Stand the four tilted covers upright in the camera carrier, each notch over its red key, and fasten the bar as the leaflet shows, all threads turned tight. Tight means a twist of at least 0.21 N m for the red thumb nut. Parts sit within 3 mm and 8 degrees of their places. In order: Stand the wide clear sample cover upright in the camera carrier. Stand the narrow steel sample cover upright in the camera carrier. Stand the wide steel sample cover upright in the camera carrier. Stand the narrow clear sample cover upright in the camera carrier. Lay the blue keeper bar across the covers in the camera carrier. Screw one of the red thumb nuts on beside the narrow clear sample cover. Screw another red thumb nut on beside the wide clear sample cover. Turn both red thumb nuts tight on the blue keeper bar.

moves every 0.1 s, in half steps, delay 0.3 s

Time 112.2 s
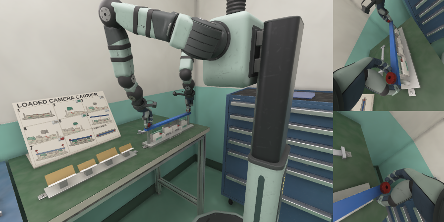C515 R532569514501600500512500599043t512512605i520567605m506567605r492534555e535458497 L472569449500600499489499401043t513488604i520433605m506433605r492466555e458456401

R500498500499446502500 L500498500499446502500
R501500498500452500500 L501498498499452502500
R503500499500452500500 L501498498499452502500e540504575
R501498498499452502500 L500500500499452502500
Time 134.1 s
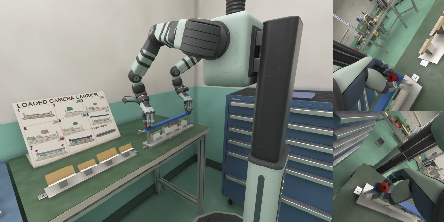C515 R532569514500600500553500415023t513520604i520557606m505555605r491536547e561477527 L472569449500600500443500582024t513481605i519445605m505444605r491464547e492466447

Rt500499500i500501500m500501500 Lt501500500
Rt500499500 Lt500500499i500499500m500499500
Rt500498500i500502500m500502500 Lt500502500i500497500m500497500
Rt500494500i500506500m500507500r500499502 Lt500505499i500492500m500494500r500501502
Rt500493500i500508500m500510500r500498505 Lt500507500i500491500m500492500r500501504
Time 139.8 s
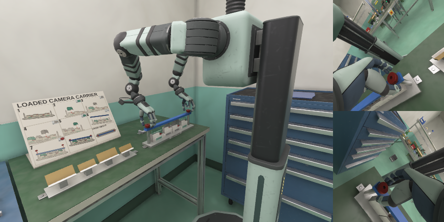C515 R532569514500600500585500447043t512512604i520567605m505567606r492534555e531465493 L471569448500600500413500549043t513489605i519434605m506433605r491466555e462477421

hold
hold
Rt500501500m500499499 Lt500499500
Rt500504500i500496500m500495499 Lt500495500i500504500m500504500
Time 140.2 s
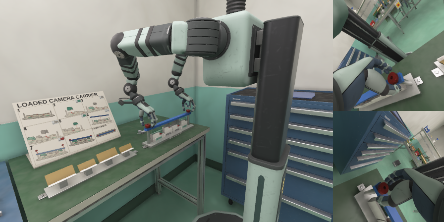C515 R532569514500600500589500454043t512512604i520567605m505567606r492534555e529466488 L472569449500600499410500543043t513489605i519434605m506433605r491466555e459479417

Rt500505500 Li500505500
Rt500505500i500496500m501495500 Lt500495500m500505500
Rt500504500i500496500m501496500 Lt500496500i500505500m500505500
Rt500504500i500496500m500496500 Lt500496500i500505500m500504500
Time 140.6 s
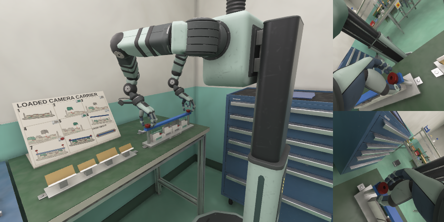C515 R532569514500600500589500454039t513514604i520565605m505564605r492534555e529466488 L472569448500600500410500543039t513486605i519435605m506435605r491466555e459479417

Rt500504500i500496500m500496500 Lt500496500i500505500m500504500
Rt500504500i500496500m500496500 Lt500495500i500505500m500504500
Rt500504500i500496500m500496500 Lt500501500i500505500m500504500
Rt500499500i500501500m500496500 Lt500498500i500501500m499500500
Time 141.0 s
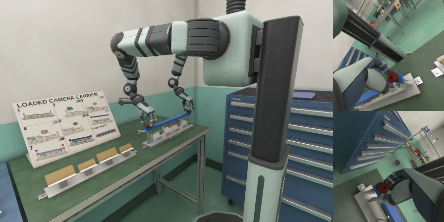C515 R532569514500600500589500453029t513519604i519560605m505559605r492534555e529466488 L471569449500600500410500543028t513482605i519441605m506441605r491466555e459479417

Rt500502500i500499500m499500500 Lt500492498i500503499m499502499r500500499
Rt501509498i500497499m500498499r500500499 Lt501484496i500505498m500504498r500500497
Rt501513497i500494499m500496498r500500497 Lt501482495i499507498m500507498
R503498499500516500500 L504498499500516500500t501484496
R504498499500540500500i499494499m500495499 L505498497500540500500t501484496i499508498m500508498r500500498
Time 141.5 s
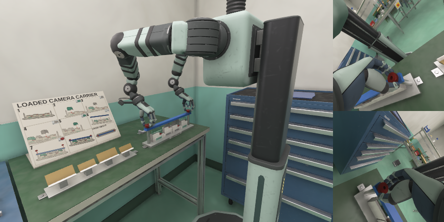C515 R532569514500600500589500453026t513519605i520559605m505556605r492534555e529466488 L471569449500600500410500543025t513481605i520444605m505443605r491466555e459479417

R504500499500568500500r500500498e552486589 L505498497500568500500r500500498
R504498499500592500500t501512497i499494498m500495498r500500498 L504498499500592500500r500500498
R504498499500602500500t502513497r500500498 L503498499499602502500m500506498r500500498
R505498497500604500500t503515497i499494499m500494498r500500498 L503498497500604500500
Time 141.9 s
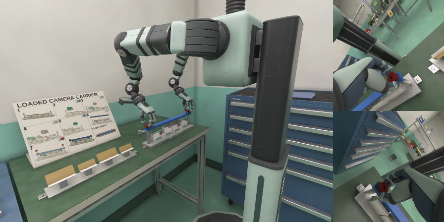C515 R532569514500600500577500436023t512521604i520558605m505555605r492534552e531465493 L471569449500600500420500561023t513480604i520445605m505444605r491466552e462477421

R503498497500606500500t504516496i499493499r500500498 L502498494501606498500m499507497r500499498
R503498497500606500500t505516496i499494499r500501498 L502498494500606500500
R504498495500606500500r500501498 L502498494500606500500
R504498495500604500500 L502498494501604498500t499484496r500499498
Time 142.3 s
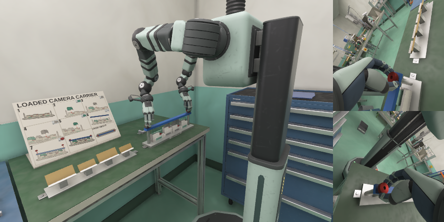C515 R532569514500600500511500401023t510521604i520557605m506555605r492534550e547461514 L472569449500600500485500599023t514480605i520444605m506444605r491466550e476471437

R503498492500604500500 L500498494501604498500e521478507
R503498492502604501500t506516495m499493497r500501499 L500498494501604498500
R501498492500606500500 L501500492501604498500e496490494
R501498492500606500500 L503500492503606499500e485492489
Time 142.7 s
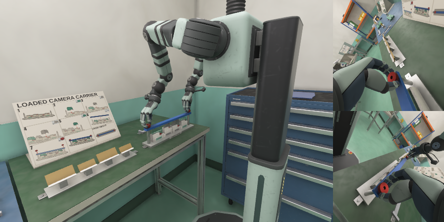C515 R532569515500600500437500423022t511521604i520557605m506555605r492535548e564457524 L472569449500600499560501580023t515480605i520445605m505444605r491465548e487463444

R501498490501604498500 L502500494501606496500e482488484
R501498490501604498500 L503500492501604496500
R499498489500588500500e466506489 L503498492503588499500
R499498489500564500500e459500484 L503500492503564499500t497484496r500499500
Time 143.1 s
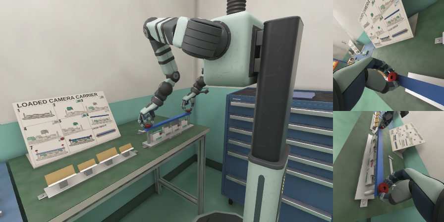C515 R533569515500600500400500491022t511521604i520557605m505555604r492536547e575455528 L472569449499600499599501513023t515479605i520444605m505444605r491464547e487460443

R499498489501552498500e445494475 L503500492501552496500
R499498489501548498500e425494460 L504500493499548496500
R499498489503548499500e413498450 L503500492501548496500
R499498491503548499500t507516496i499493498e412506443 L504500493501548496500
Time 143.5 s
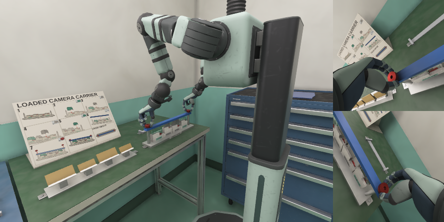C515 R533569515500600499413500549022t511521604i520557605m505555605r492536547e570455526 L472569449499600499589501455023t515479605i521443605m505443605r491464547e482457438

R499498491500548500500e417512440 L504500493501546496500
R499498491500548500500e425516441 L504500493503548497500t498486496i498510497e453502432
R496498492503548499500e436518445 L504500495503550497500e462506439
R496498492503560499500 L504498495501560498500
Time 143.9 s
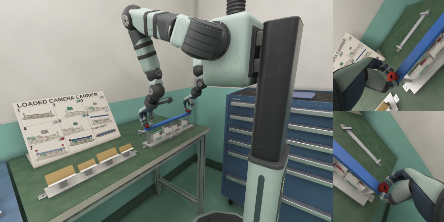C515 R533569515500600500436500577022t511522604i520558605m505556605r492536547e554455517 L472569449499600499567500426023t513478605i521443606m505443605r491463547e470454424

R496498492502574501500 L504498495501572496500
R496498494502584501500 L503498497503584497500
R496498494503594499500 L503498497503596497500t501487496m501510497
R496498494501602498500 L503498497501602496500
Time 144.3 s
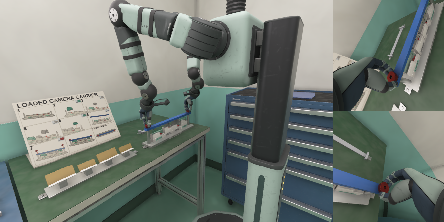C515 R533569515500600499473501596022t513522604i520558605m505556605r492536547e541458506 L472569449499600499531499405023t512477604i520443605m504442605r491463547e462455411

R495498496500604500500 L503498497501606496500
R496498499500604500500 L501498496499606497500
R496498499500604500500 L501498496499604497500t503486496
R496496499500606500500 L501498496499606497500
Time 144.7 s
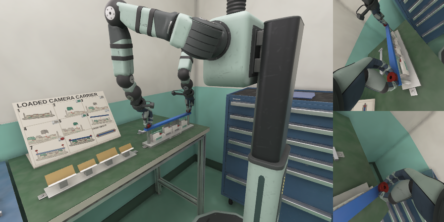C515 R533569514500600500544500590022t513522604i520559605m505556605r492536547e537461501 L472569449499600500460499408023t511478604i520444605m506442605r491463547e460455407

R498498499500606500500 L501496496501606498500
R498498499500606500500t504514496i499490498e516522527 L502496494501604498500
R499496497500606500500 L502496494498604499500
R501496498500606500500 L502496494498606499500
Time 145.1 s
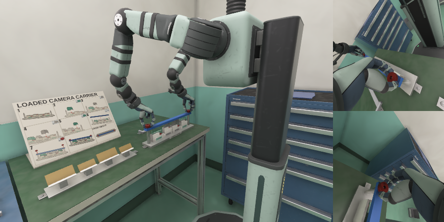C515 R533569514500600500595500532022t513523604i520559605m505556605r492536547e539466506 L471569449499600500406499465023t513479604i520444605m506443605r491463547e465458419

R502496501500606500500 L501498496498606499500
R501496503501598498500 L501496498500596500500t496485495i499506498m500508497
R505498504500580500500t510513496i498490497m500498499 L503496503501578498500
R507498504500556500500 L507496504501556498500e552508532
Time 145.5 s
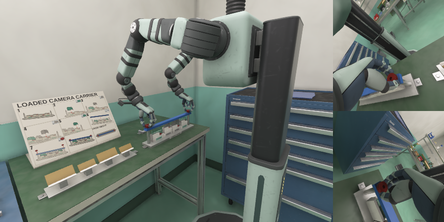C515 R532569513500600500589500455019t510524604i521558605m505553604r492536547e546471515 L471569448499600500409500542021t516478604i520447604m506444605r491463547e476463435

R509496505501528498500t512510497i498491497m500499500 L509496503500528500500t493488497i500502500
hold
Lt491489497m500508497
hold
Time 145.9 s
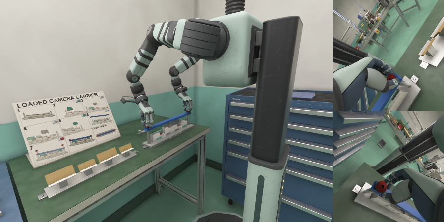C515 R531569513500600500557500418015t507526603i520557605m505550603r492536547e560477526 L471569448500600500440500580017t518476604i519449604m506444605r491463547e491466447

Rt507507499i499494499 Lt494494498i500501499m500505498
Rt501501500i500499500m500501500 Lt499499500i500500499m500501500
Rt500499500i500501500 L509498503t500501500i500499500m500499500
Rm500501500
